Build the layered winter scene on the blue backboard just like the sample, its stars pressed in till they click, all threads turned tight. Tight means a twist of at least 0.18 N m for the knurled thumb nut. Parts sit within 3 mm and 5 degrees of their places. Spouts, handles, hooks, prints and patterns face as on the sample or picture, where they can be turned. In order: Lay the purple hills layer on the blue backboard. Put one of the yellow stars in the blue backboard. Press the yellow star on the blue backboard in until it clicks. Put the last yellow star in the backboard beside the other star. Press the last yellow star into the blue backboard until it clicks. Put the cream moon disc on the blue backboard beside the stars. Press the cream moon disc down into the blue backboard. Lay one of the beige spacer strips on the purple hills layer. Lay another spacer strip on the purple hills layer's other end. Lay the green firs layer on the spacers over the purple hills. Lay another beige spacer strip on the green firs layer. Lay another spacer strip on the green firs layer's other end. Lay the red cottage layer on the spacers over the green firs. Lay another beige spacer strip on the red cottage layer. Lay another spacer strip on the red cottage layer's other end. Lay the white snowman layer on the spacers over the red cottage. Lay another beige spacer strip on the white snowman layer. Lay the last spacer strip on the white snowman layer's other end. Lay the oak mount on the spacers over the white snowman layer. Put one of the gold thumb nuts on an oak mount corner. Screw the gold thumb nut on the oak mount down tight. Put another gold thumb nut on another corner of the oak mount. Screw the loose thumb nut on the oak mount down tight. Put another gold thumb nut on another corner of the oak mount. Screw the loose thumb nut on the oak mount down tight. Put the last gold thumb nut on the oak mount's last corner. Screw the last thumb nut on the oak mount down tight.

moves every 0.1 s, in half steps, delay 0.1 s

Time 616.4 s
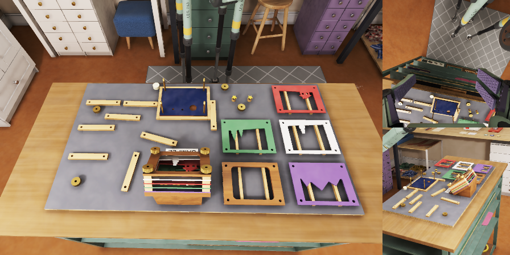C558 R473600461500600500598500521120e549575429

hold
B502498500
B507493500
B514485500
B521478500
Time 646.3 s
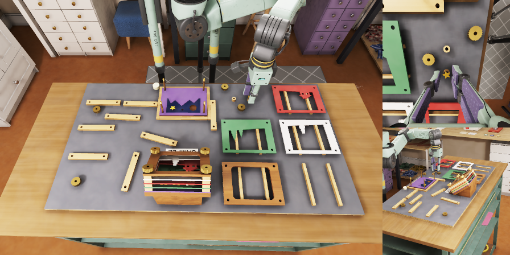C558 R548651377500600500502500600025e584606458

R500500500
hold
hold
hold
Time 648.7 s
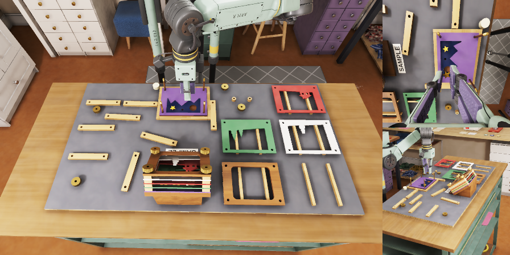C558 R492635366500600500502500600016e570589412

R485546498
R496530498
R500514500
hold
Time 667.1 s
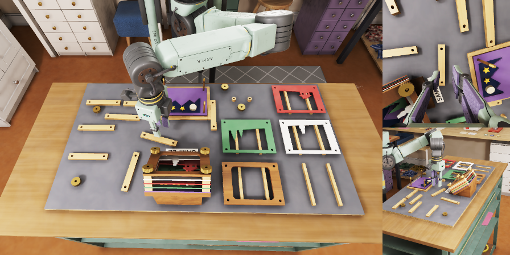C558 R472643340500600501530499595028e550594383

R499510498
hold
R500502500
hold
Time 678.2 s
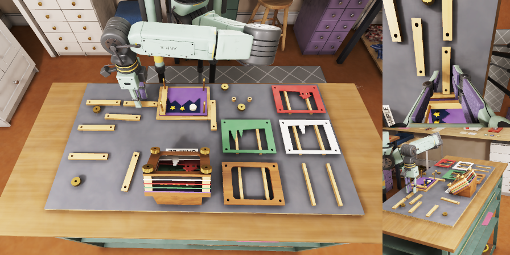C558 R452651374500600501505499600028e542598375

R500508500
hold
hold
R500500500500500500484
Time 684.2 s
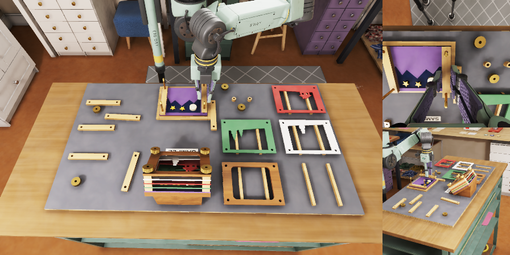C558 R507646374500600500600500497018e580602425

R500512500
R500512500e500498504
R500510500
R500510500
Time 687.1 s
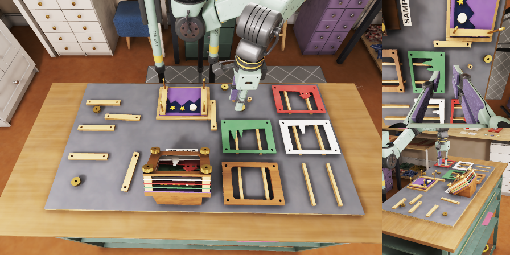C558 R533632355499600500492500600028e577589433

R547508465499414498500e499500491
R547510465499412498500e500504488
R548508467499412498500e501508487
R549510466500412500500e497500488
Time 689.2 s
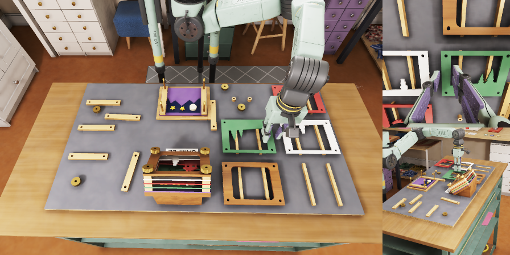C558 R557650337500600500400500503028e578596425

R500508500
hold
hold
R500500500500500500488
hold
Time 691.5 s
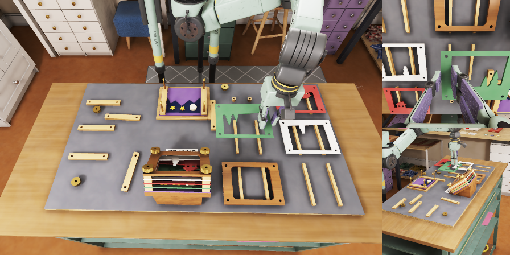C558 R550634343501600499400501503022e576588429

R413490558
R413496558
R412500559e499488513
R411502562e507512496
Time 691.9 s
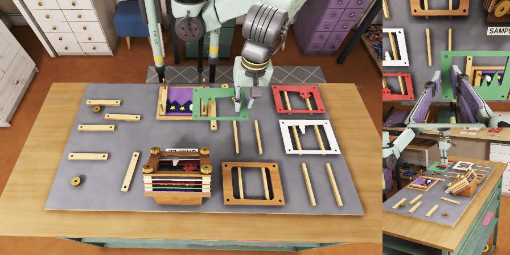C558 R532630355501600499400501503022e576587432

R412504559e504512488
R418506554e496498490
R430510547e495492492
R447514536e501508483
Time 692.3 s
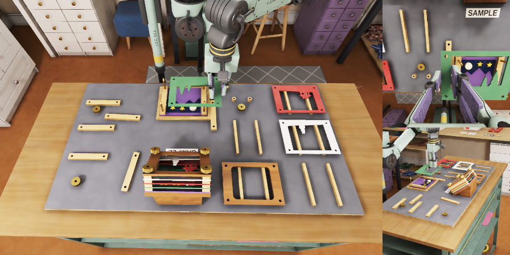C558 R515631367501600499400501503022e576587432

R470516519e508524479
R487518509e509528480
Re505518490
R499504498
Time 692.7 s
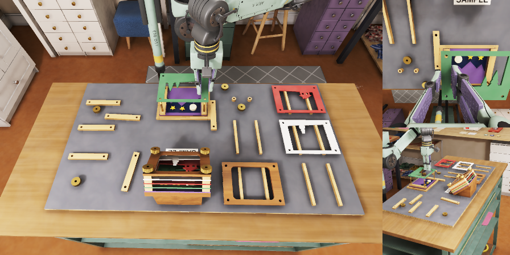C558 R507634373500600500400500503022e577590428

hold
hold
hold
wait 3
R500504500
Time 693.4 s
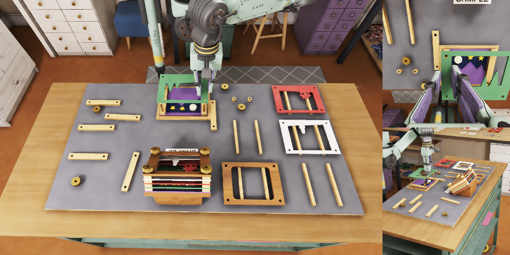C558 R507635373500600500400500503022e577591427

R500508500
R500510500
R500510500
R500512500
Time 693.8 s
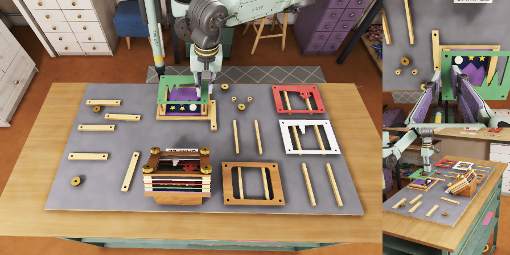C558 R507636373500600500400500503022e577592427

R500512500
R500512500
R500510500
R500510500
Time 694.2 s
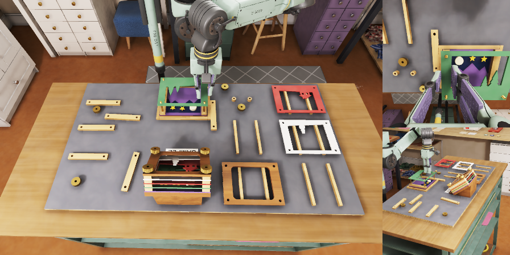C558 R507639373500600500400500503022e577593427

R500510500
R500512500
R500512500
R500512500
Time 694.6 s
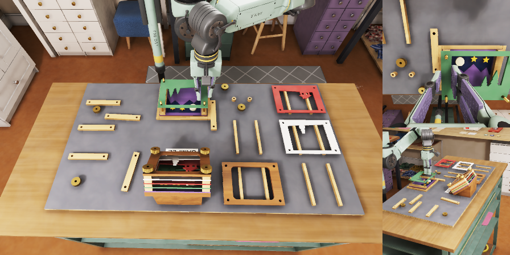C558 R507641373500600500400500503022e578594427

R500510500
R500510500
R500512500
R500512500
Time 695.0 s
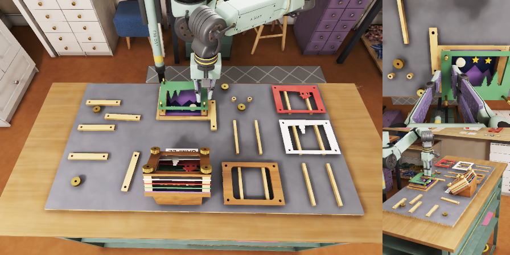C558 R507644372500600500400500503022e578594427

R500512500
R500510500
R500510500
R500510500
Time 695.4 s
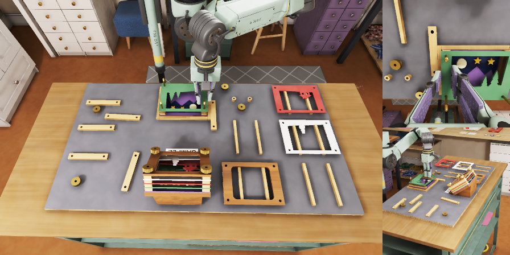C558 R507646372500600500400500503022e578595427

R500512500
R500512500
R500508500
hold
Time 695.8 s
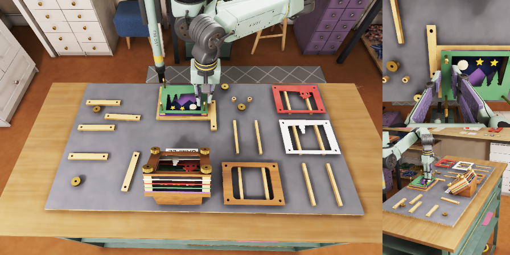C558 R507649372500600500400500503022e579596427

hold
R500500500500500500510
hold
hold
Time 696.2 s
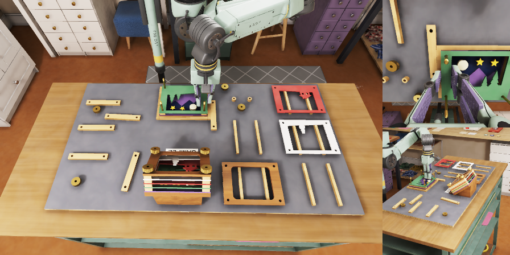C558 R507649372500600500400500503026e579597427

hold
hold
hold
R500486500
R500468500
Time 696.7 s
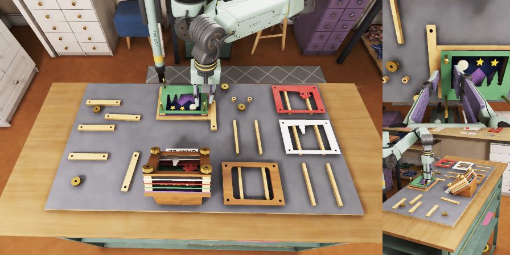C558 R507648373500600500400500503032e579597427

R494440494
R486420485500502500496
R470414467500504500500
R456428450500504500500
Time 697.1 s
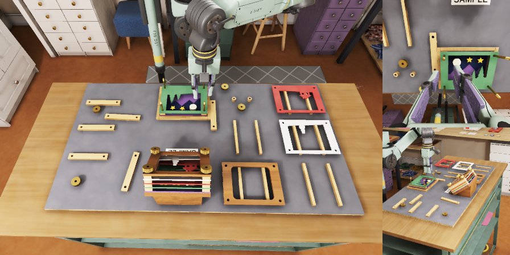C558 R505635370500600500400500504030e576591426

R439450430500504500500e451476405
R431476421500506500500e448502386
R425494415500506500500e440502391
R426504417500506500500
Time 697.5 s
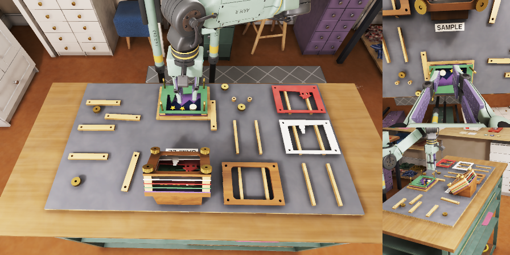C558 R492626356500600500400500508028e566586408

R425506415498506501500
R425506415498506501500e427502419
R425508415497506499500e424526411
R425510415497506499500e421532417
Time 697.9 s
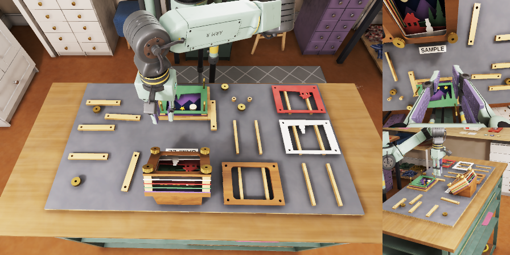C558 R476626338500600501401500512028e551585389

R423514414498506501500
R427518416498504501500
R432532423497504499500
R439552430497504499500
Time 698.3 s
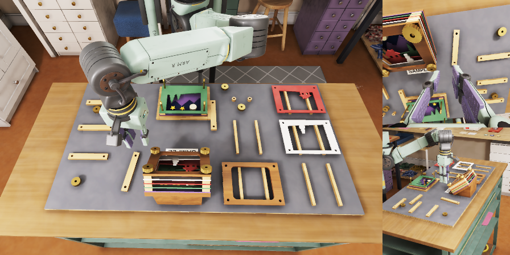C558 R459629321500600501401500515028e532590374

R460568452
R480572472497502502500
R492558488
R498538497
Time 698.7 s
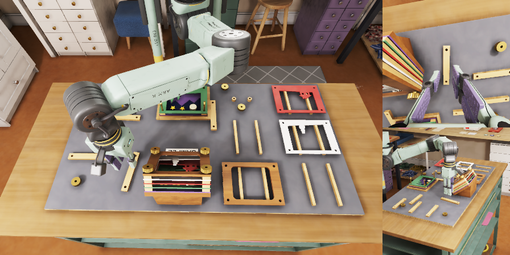C558 R452643312500600500402500518028e522596367

R500516500
hold
hold
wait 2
R502510499
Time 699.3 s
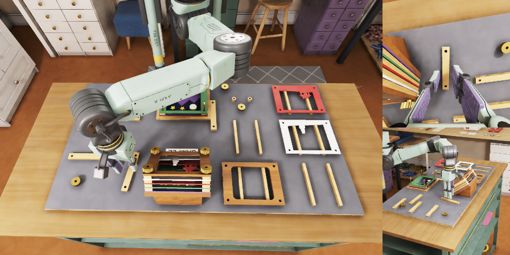C558 R451646312499600500402499518028e523599366

R502518499
R500528500
R500532500
R500528500
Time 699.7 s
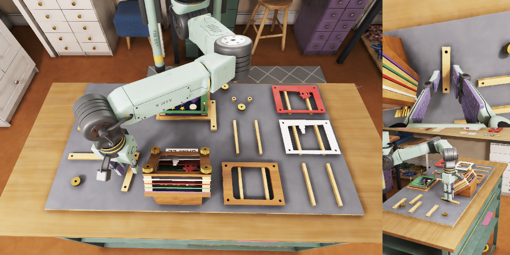C558 R452650312499600500402499518028e524600366

R500518500
hold
hold
R500500500500500500484
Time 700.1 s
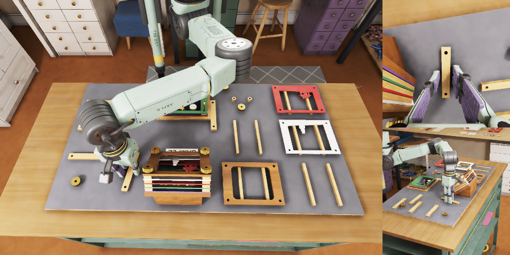C558 R451653312499600500402499518028e524602366

hold
hold
hold
hold
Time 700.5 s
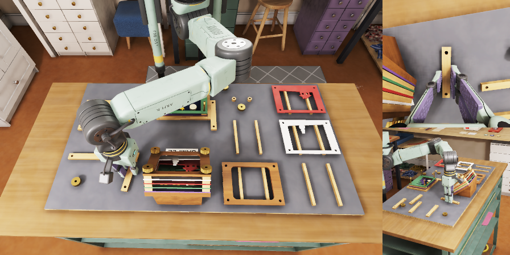C558 R451653312499600500402499518018e524602366

hold
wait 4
R502488503
R504476510
R510460531500498500500
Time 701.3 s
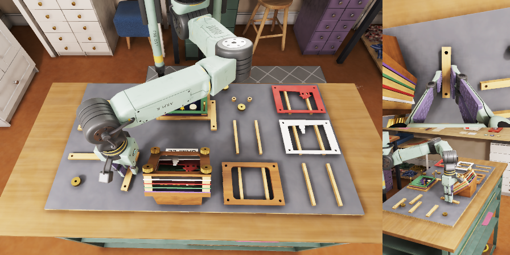C558 R452652313499600500402499518018e524602366

R517450553
R524448575500494500500
R528456589502492499500
R530464595502492499500
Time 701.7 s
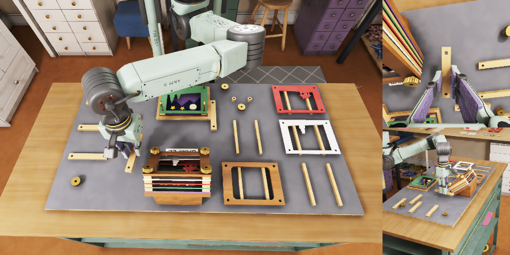C558 R456642325499600499401500514018e531596371

R530466595503494501500e552480540
R531468597503494501500e551482543
R531468597503492501500e548480545
R530468599502492499500e546478549
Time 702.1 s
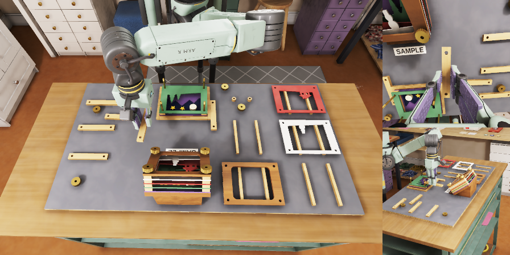C558 R463635345499600499400499510018e543591380

R531470597503492498500e542482547
R530476595504492500500
R528484592503494501500
R523502578503496501500
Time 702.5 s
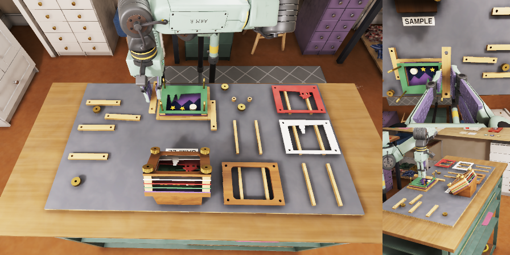C558 R469629365499600499400499504018e553586390

R518516557
R510524531503498501500
R503522512
R499514503
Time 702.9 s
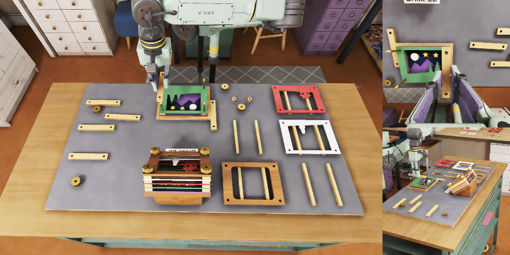C558 R473632375499600500400499502018e559587397

hold
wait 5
R500502500
R502504499
R502508499
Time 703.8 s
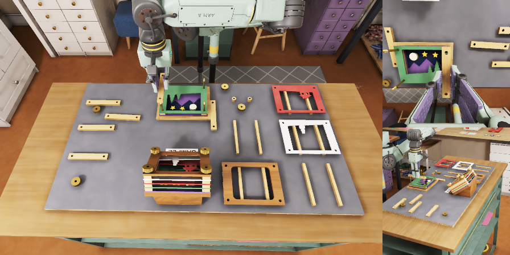C558 R473634375499600500400499502018e560588397

R500510500
R500510500
R500510500
R500510500
